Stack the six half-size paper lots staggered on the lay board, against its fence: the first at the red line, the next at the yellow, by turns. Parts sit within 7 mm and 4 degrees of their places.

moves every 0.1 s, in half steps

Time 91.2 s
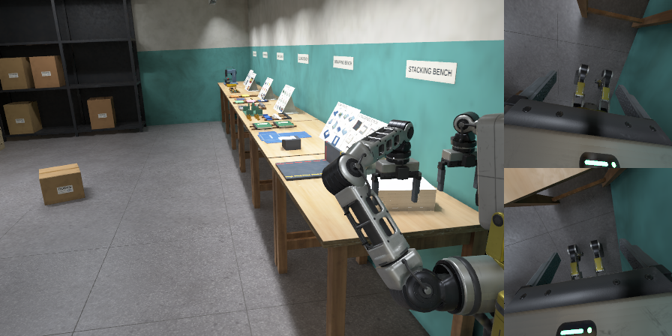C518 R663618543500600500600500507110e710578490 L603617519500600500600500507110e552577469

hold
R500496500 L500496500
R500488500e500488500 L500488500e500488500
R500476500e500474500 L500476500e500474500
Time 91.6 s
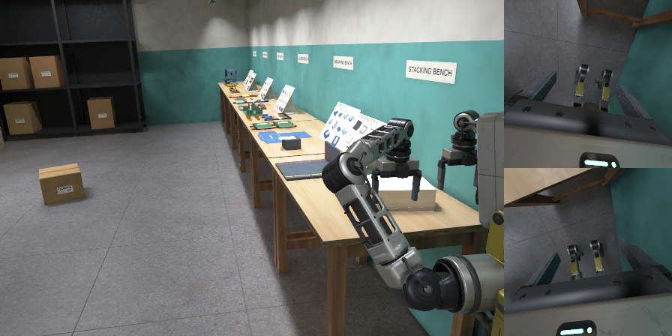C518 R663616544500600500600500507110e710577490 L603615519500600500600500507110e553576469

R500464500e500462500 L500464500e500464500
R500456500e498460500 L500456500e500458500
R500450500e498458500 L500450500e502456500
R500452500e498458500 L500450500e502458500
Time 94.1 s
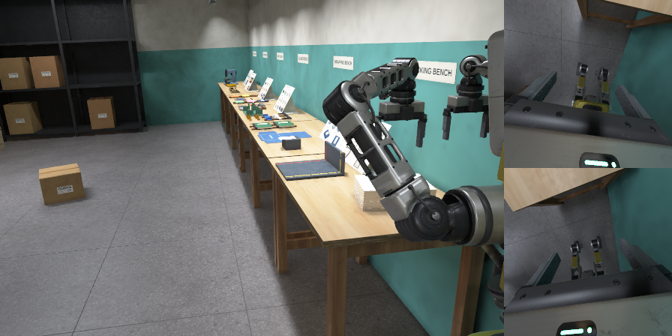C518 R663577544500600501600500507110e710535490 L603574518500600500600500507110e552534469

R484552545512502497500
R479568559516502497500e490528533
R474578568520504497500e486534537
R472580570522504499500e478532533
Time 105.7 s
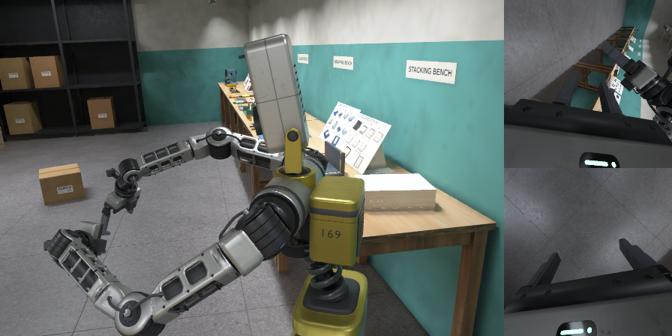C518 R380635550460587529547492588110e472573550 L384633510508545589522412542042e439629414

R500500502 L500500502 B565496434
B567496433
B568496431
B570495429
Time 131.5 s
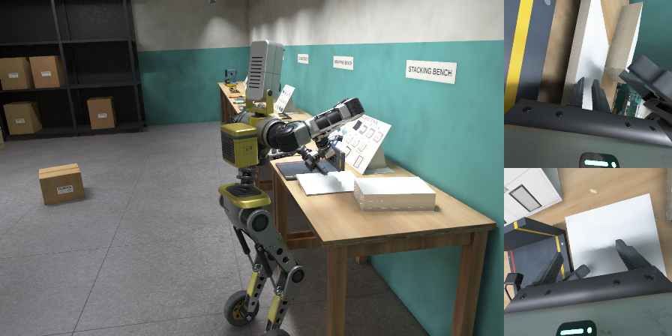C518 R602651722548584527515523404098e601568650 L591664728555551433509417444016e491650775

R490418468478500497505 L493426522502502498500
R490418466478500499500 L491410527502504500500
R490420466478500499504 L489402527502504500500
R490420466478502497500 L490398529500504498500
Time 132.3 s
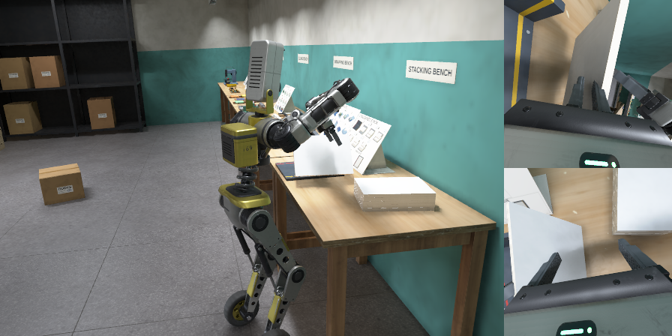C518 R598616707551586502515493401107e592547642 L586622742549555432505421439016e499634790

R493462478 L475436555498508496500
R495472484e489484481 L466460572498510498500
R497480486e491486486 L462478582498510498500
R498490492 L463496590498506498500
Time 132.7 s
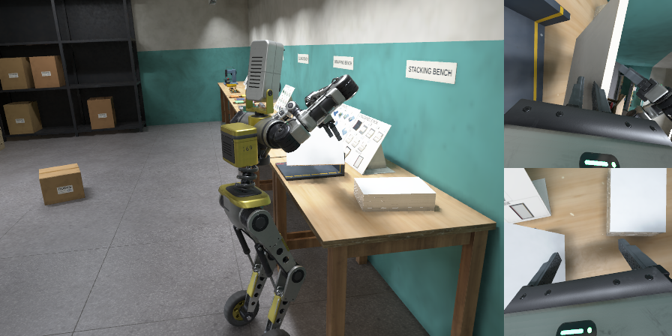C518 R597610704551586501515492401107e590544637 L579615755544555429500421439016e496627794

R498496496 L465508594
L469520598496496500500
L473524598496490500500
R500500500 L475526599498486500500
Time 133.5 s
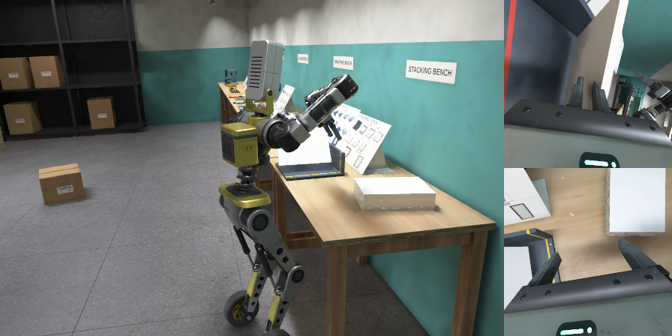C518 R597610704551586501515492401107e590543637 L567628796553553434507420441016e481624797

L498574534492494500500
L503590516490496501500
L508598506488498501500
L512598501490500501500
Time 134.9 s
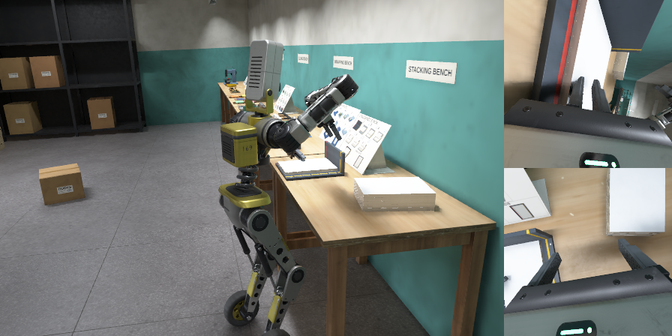C518 R597610704551586501515492401107e590543637 L571664800556544430507413451016e488636789

L502500500508498502504
L502496500512498503508
L500492500512498501500
L498494504510500501500
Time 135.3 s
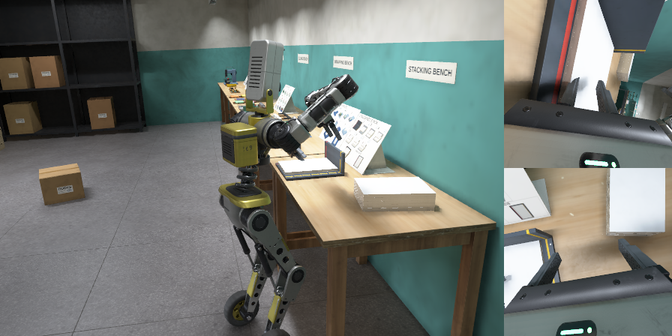C518 R597610704551586501515492401107e590543637 L572664800556549433508416446033e486636790

L499494514
L498494528502500500503
L495492548
L496484564500500500505
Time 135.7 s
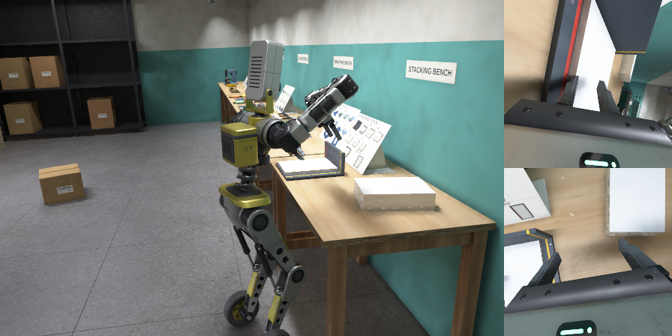C518 R597610704551586501515492401107e590543637 L571663805555551434508418443036e489633792

R506502502 L499468562
R514506505 L506456544
R529512510500498500500 L520448507500498502500
R543518516500496500500 L536444470498498502500
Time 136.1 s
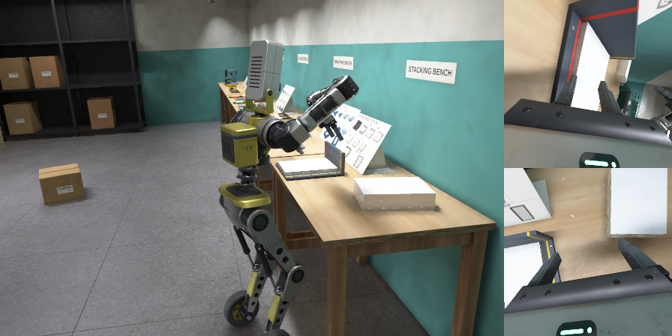C518 R599611704551586501515492401107e591545637 L572655816556551434509418443041e497625795

R553522519500496500500 L547442443498500502500
R557524523500496500500 L552442433498500502500
R557524523500496500500 L554442431496498502500e510504495
R557524523500494500500 L552442429496498502500
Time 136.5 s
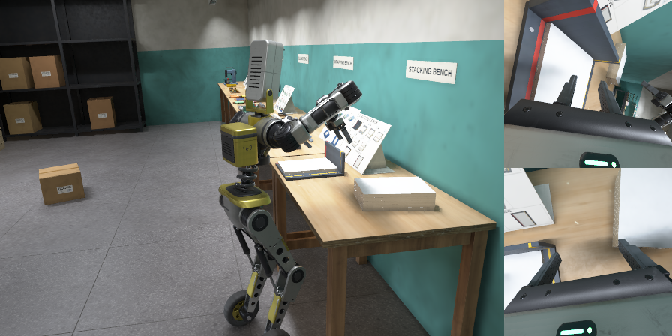C518 R612616710550586502518492402107e595550640 L584641802555551434511417445041e498627794

R557522523 L552442429
R559522523500496500500 L554444429498500500500
R561524523500494500500e511522517 L556452427496498500500
R563526525 L558464425496498502500
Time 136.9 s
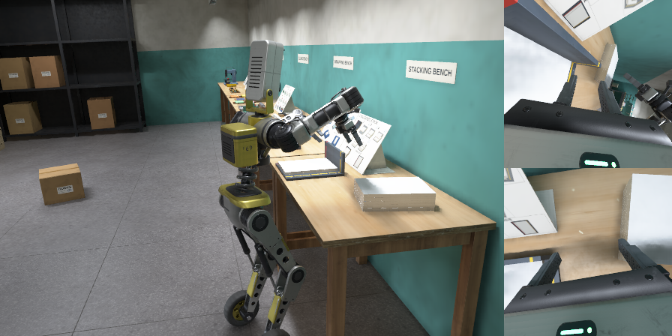C518 R625621715550587504522491403107e598556643 L596629786555551434512416447041e505626792

R566526526502494498500 L560476421496500502500
R568528526502494498500 L562486418496500502500
R568528526500494500500 L562490417
R568528528500494500500 L562490417498498500500
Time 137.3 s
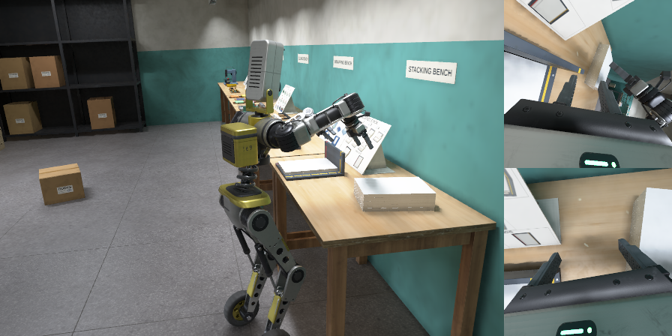C518 R639628721550587506526491404107e600564649 L610625769554550433514415449041e517626787

R568526526 L562490420496498502500
R563524525502496500500 L558490425
R547518519502496500500 L543494444498498500500
R531512512500496498500 L526496463
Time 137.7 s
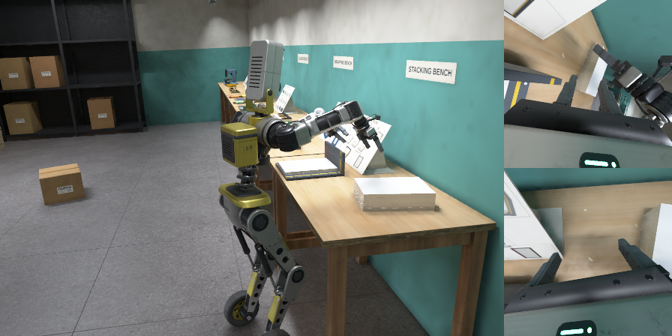C518 R653633726549587507529492405107e601572656 L622624753555549432516415450041e527625780

R513504509 L513498483
hold
R500500500 L500500500
hold
hold
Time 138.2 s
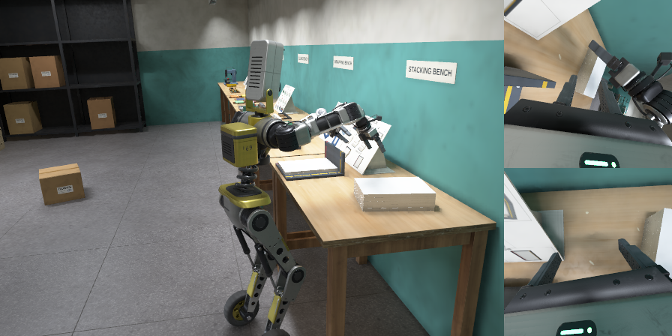C518 R654634727550586508530491405107e601573657 L624623751555549432516414451041e528625779

hold
B500500496
B500500484
B500500467
R502500496 L502500496 B500500451
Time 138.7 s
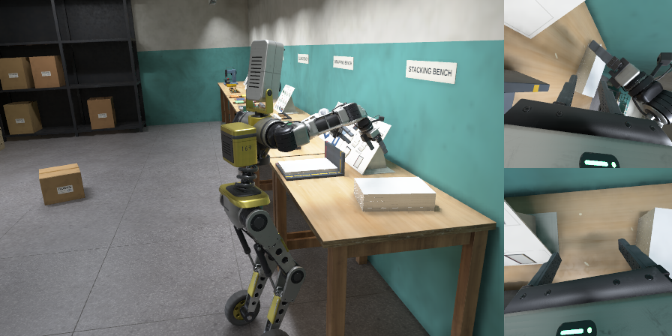C518 R657634720550586505525491404107e600573652 L627623745552549430513414450041e533625777

B500500440
B500500434
R500500498 L500500498 B500500434
B500500439
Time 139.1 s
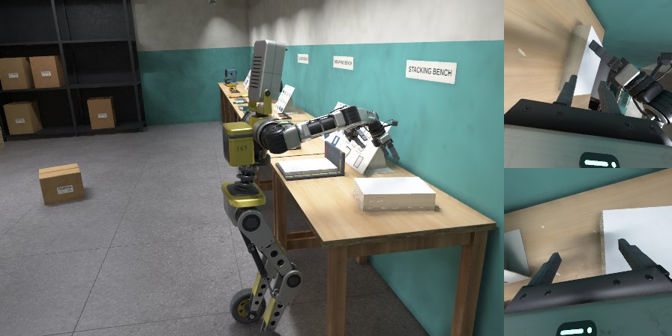C518 R662634687550586496506492401107e593573632 L638623718537549421503414448041e552625768

L500500500 B500500448
R500500502 B500500462
R500500504 L500498504 B500500478
hold
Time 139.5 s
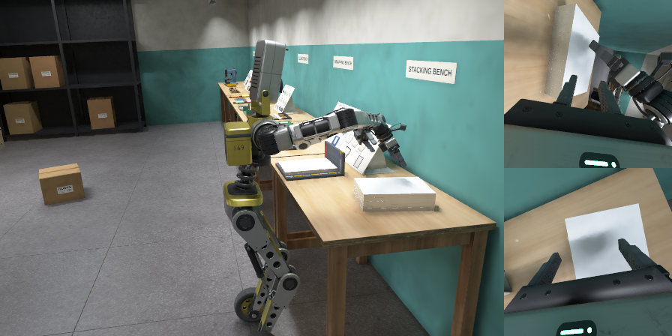C518 R663634668550586490495492400107e587573621 L643623701528549417497415448041e563625760

R500500504 L500500506
hold
hold
R500500500
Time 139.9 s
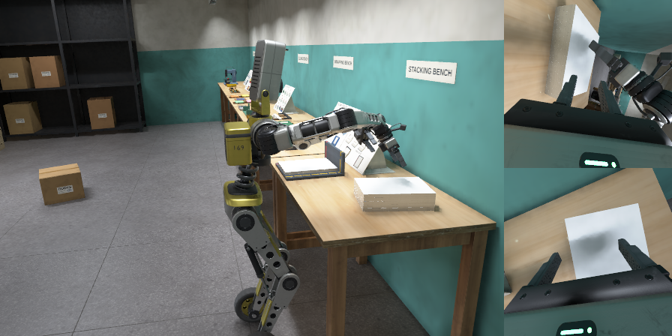C518 R663634668550586490494491401107e588573621 L643623701527549417497414448041e563625761

hold
hold
R500512502 L502514496
R500528506 L504532492
R500550508 L507554486
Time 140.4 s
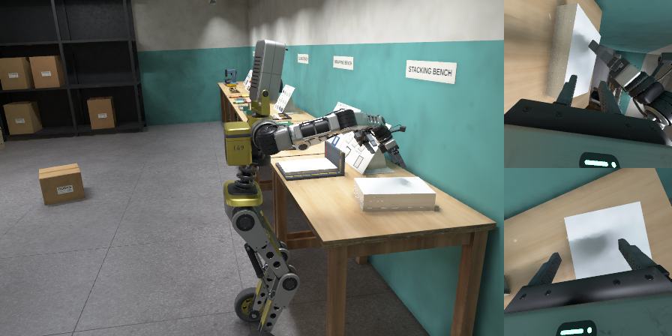C518 R663637668550586490494491401107e588575622 L643627700527549417497414448041e563627760

R500564508 L509568481
R502568504 L509560483
R502562500 L505540488
R500546500 L504520494
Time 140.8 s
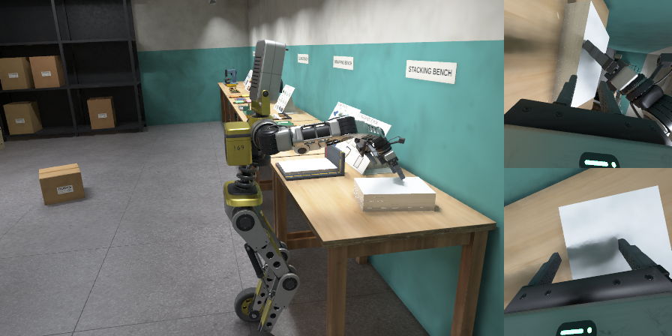C518 R663649669549586490494491401107e589582624 L645638697527549417497414448041e562631756

R498532500500500500495 L500506496
R498528498 L500500496
R500528494498500500495 L500500494
R500530492
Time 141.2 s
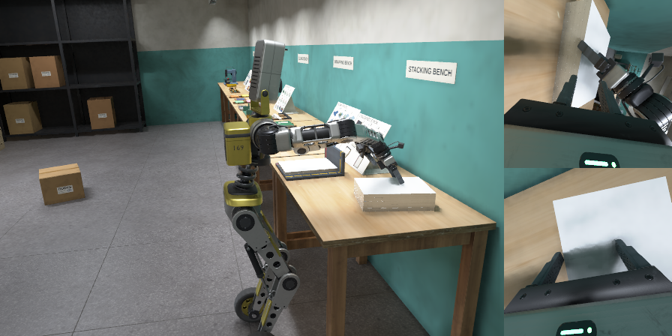C518 R663655669550586488494490401097e589585625 L645639696527549417497414448041e562631756

R500532496502500502495 L502502496
R500532496 L502504496
R500532498504498504495 L504504494
L504504494
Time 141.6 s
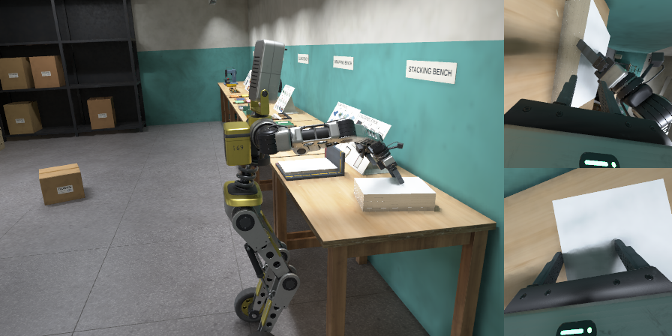C518 R663655669551585487494488401095e589585626 L644639695528549417497414448041e562631755

R500532498506500506495 L504502494
R500528496514500505500
R500524496524500503500 L506502494
R500520496532500502500 L507506488
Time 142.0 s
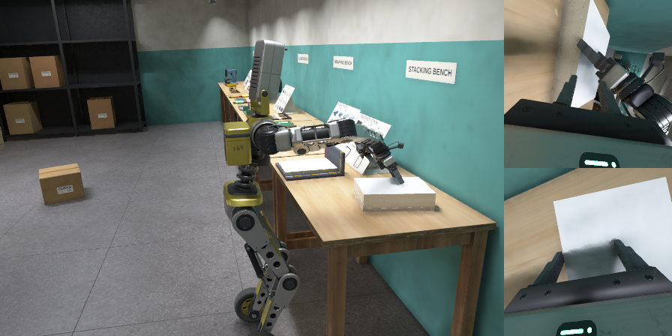C518 R663654669551585492494494400093e589584623 L644639694528549417497414448041e562631755

R500520498538500502504 L509512481
R500520498540500502500 L511518475
R500522498542498502504 L514522469
R500522498544498502500 L518526461
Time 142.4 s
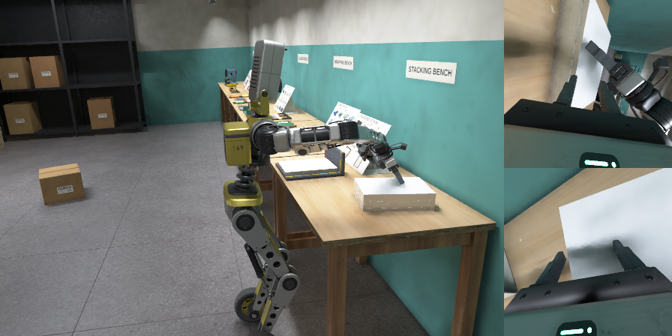C518 R663651668553584511494517402088e588584610 L646642689527549417497414448041e563631751

R498524498542498502504 L519530453
R498528500530498502500 L521534445
R498534504516498503504 L521536443500498500493
L519534449
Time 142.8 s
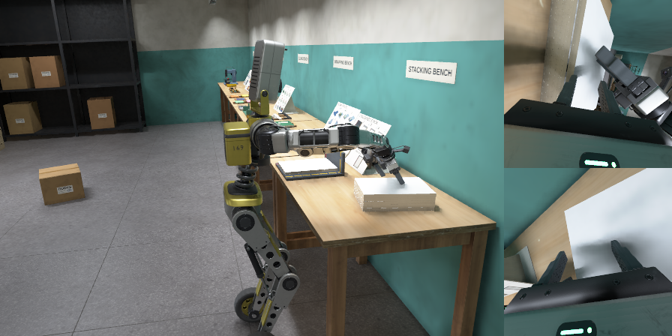C518 R663650667554580526495534406082e587585602 L650648677528549417497414448034e566630742

R498536504506500506504 L518530459
L515520473
R498536502506500506504 L509510485500500500466
hold
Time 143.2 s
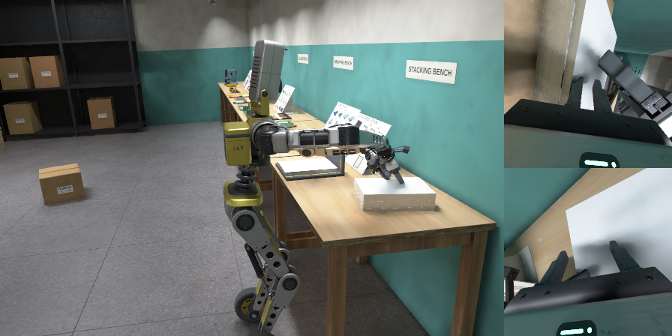C518 R663650668554580527496534406078e587586602 L652652671528549417497414448019e568629736

R498536498504500506504 L504504498
hold
R498536496502500506504 L504502498
hold
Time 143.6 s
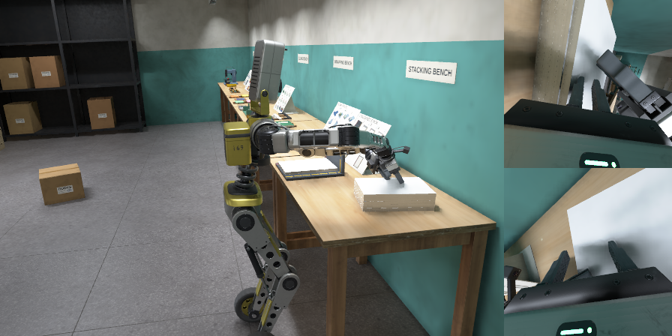C518 R663650668554579528496536407073e587586602 L652652671528548417497414449016e568629736

R498536494500502506505
hold
hold
R497522490498502506510
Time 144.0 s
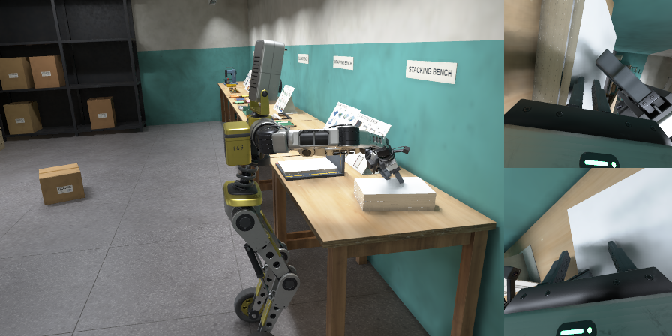C518 R663650669554579529496536407071e587586602 L652652671528549417497414449016e568629736

R497508488492502506513
R499486478486502505500 L504500502
R501460474482502503511 L504494508
R499438482480502501500 L503484514
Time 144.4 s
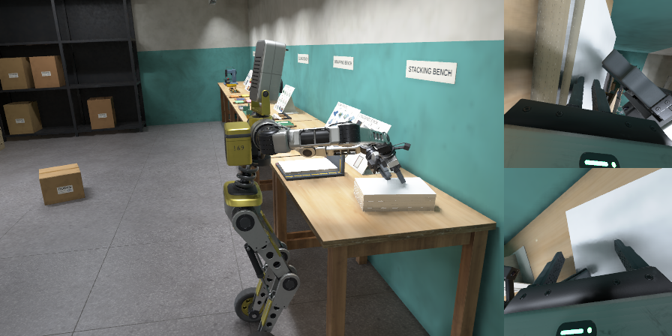C518 R663646665552583521495528404093e587582603 L652652670527548417496414449016e568629736

R495438482478500501505e495450512 L501472522502496500500
R491446478478500501500 L498458536502496500500
R488454473478500503504 L495444550504496500500
R488460473480500503500 L494432566504496500500
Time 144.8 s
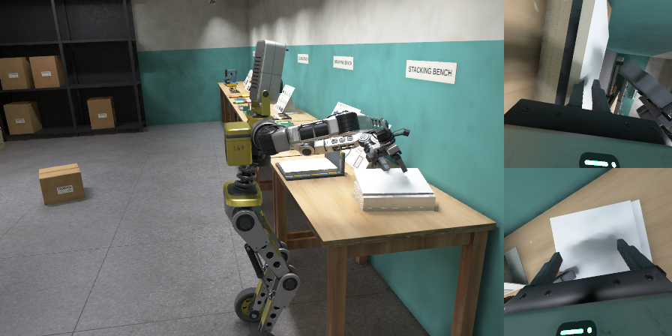C518 R662634661552585507494511401102e585573605 L652644678529551419499416446016e567628742

R488460473480500503505 L494428576504496498500e497482560
R488460473480500503500 L494426580504494498500e495478560
R487462477482500503500 L492426581504494498500e495476556
R487468479486500503500 L488428579502494500500e495476550
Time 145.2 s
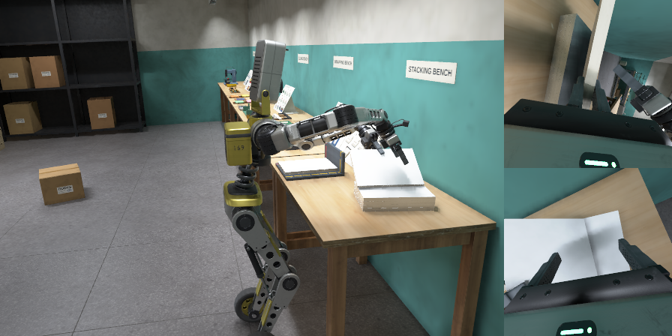C518 R659625655550586495495497400107e584567605 L650629695532555423500419441016e566623755

R489472481490500501500 L484432577502496500500e491476551
R491474482494502500500 L470442574502498498500
R489478487496502500500 L454454571
R489480491498500500500 L436470566498502498500
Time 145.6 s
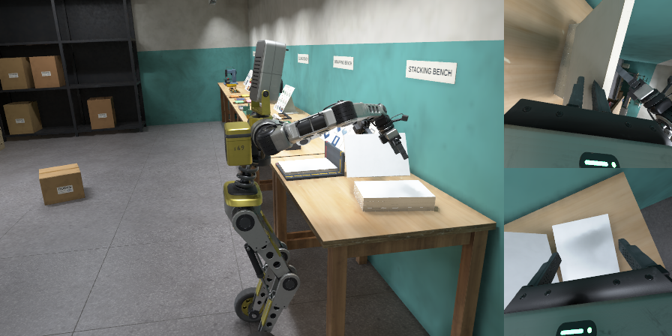C518 R657620651549586490494492401107e582563603 L643617712534558426502421439016e563620767

R489482491 L421480560496506498500
R489484489 L413486557496508500500
R489482489 L409488557496508500500
R491482490 L409490557498508500500
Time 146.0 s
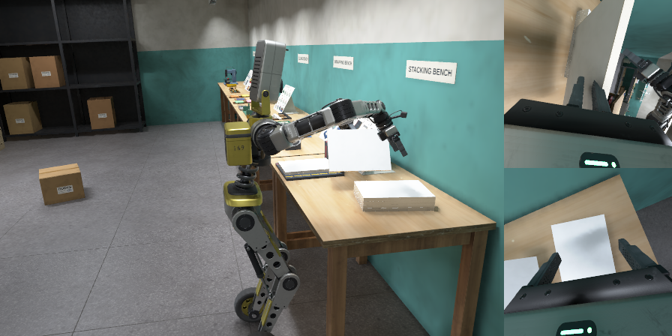C518 R655616649550586490494491401107e580561601 L624615724530558424499421439016e550624779

R491484490 L409492557498508498500
R491486490 L409492559496508498500
R494488492 L409492559496508500500
R496492496 L411494561496508500500
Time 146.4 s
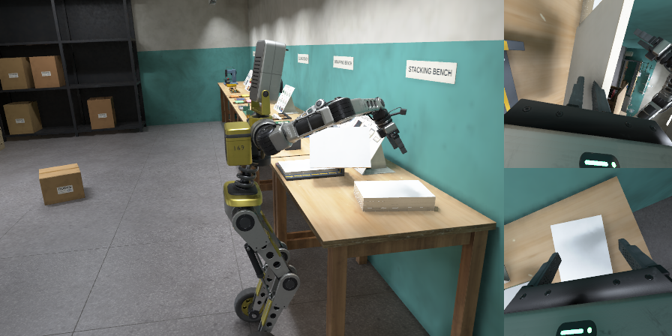C518 R654613647550586490494491401107e579560598 L604614737526558423495421439016e534626790

R498496498 L415498565496506500500
R498498498 L418504569498504500500
L422508570498504500500
L424512572496504500500
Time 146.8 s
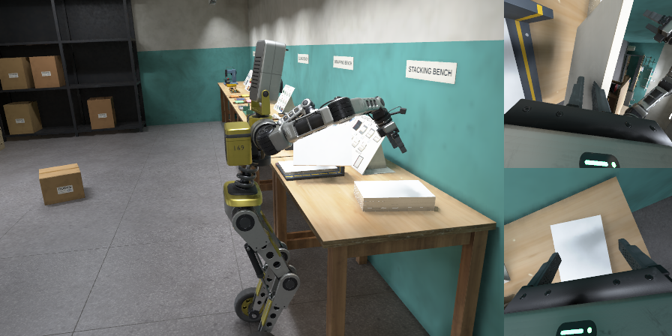C518 R653612647549586490494491401107e579559598 L586615751523558422493421439016e514624797

L426514576
L432514580e426508500
L440512583496494500500e426492502
L457510590496486500500e430482504
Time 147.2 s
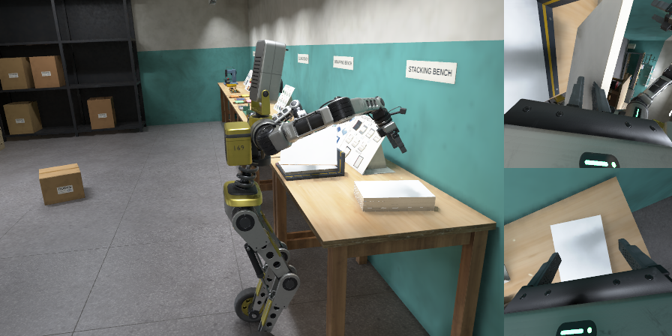C518 R653612647549586490494491401107e579559598 L571619767523558422493421439016e498625798

L471510596498478500500e440480503
L487516595496474500500e460492498
L495526584494474500500e476506493
L499548562492480498500e473508491
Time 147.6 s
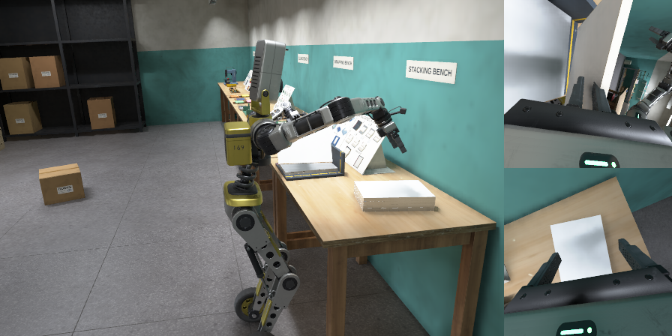C518 R653612647549586490494491401107e579559598 L567623787536558427504420439016e489623797

L502568542490486499500e475510489
L505588524488492501500e485520485
L509600512488494501500e495528482
L512598505490496499500e503530484
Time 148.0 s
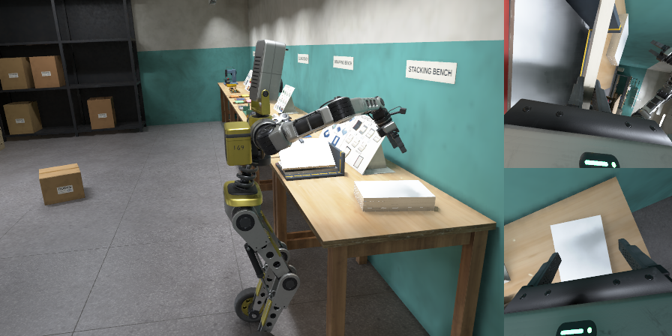C518 R653612647550586490494491401107e579559598 L568641793542552425507416446016e486627794

L514588503492496498500e511526487
L514574503494496498500
L514560503496496500500
L510542501
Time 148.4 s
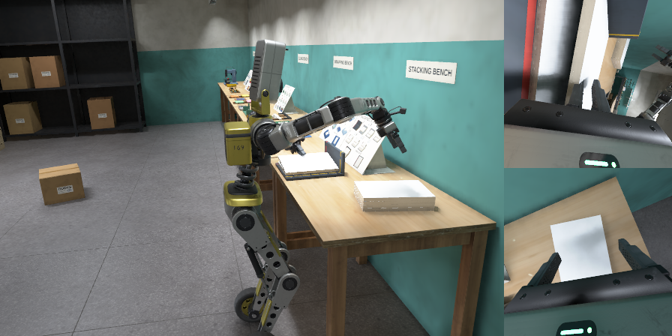C518 R653612647550586490494491401107e579559598 L570656793543548424507414450016e489632792

L508526502
L504512500
hold
hold
hold
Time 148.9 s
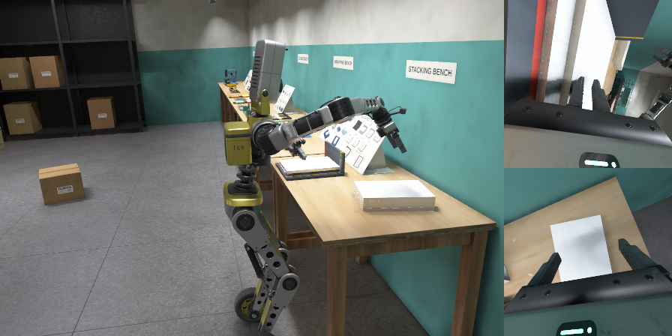C518 R653612647550586490494491401107e579559598 L572660793544547423507413451016e490633792

hold
L502502500508498502510
L502498502514498503516
L500496502514498503500
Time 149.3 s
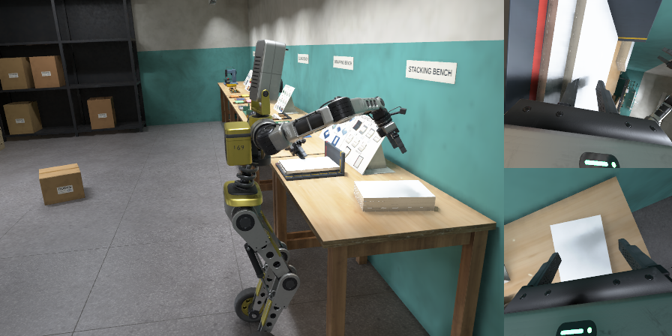C518 R653612647549586490494491401107e579559598 L572660794544552426508416446032e490632792

L498492504510500501500
L499494512506500500500
L497494526502500500503
L495490548
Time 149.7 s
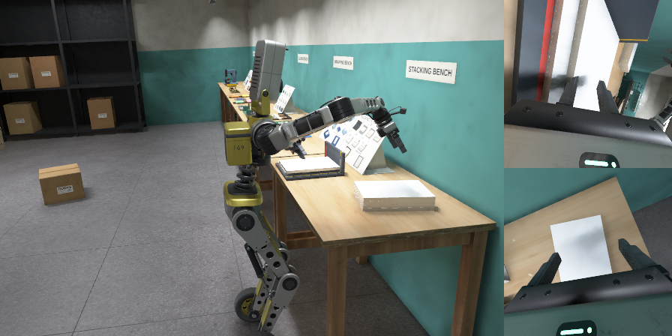C518 R653612647549586490494491401107e579559598 L572659796544554428508418443035e490631793

L496482564500500500505
R500502500 L499468560
R502504502 L504458544
R504508504 L520456503500502502500
